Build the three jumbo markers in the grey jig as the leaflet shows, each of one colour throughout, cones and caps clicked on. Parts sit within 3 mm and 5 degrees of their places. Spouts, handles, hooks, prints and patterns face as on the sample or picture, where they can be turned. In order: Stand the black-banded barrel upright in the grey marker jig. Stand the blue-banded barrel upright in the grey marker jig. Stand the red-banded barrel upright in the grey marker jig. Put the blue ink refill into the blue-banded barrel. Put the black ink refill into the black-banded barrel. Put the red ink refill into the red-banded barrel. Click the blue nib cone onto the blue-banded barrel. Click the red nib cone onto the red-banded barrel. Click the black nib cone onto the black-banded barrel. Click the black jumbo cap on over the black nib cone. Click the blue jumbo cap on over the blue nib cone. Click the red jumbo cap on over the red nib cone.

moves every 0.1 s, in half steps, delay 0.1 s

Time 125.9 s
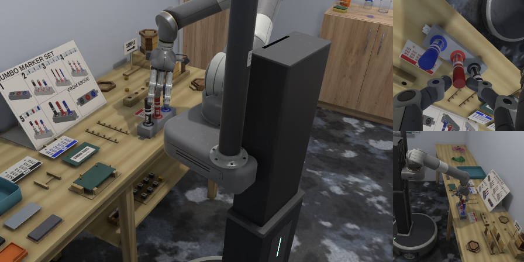C533 R474687610483598494513496401025t500475676i530611668m500524679r470603672e565574576

R501482498i500507495r500513492
R500480500i500507495r500517489
R500480500t500506499i500513489m500495499r500517487
R500484500m500494499
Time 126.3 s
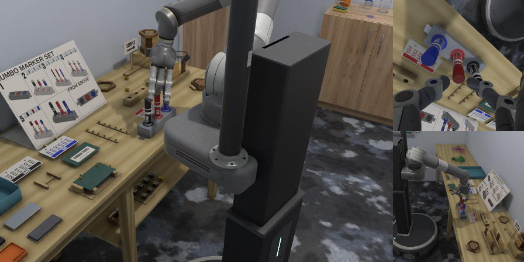C533 R474682610483598494513496401028t500473676i530615665m500524678r470619662e566571574

R500490500m500494500
R500494500t500505500i500507494m500495500
R498496499t500505500m500495500
R498498499m500495500
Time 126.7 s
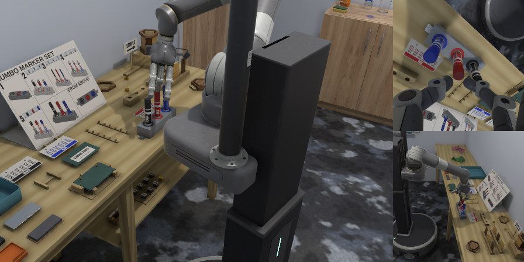C533 R474681610483598494513496401014t500480676i530623659m500517678r470625657e566570574

Rt500505500m500495500
Rt500505500m500495500
R500504500m500495500
R503506499t500505500m500495500
